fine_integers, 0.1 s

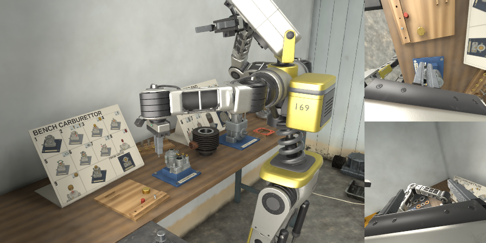R 294 82 1421, 27 96 -7, 95 -27 -15, 110. L 403 262 975, 0 0 -100, 92 -39 0, 8. Base. Camera -371 1106 1482, 58 -75 -33, -79 -61 -2
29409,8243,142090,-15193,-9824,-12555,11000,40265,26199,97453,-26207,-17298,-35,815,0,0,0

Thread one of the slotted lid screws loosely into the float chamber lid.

29381,8227,142129,-15184,-9821,-12560,11000,42169,21131,97053,-23902,-20362,-32,39,10,-8,-3
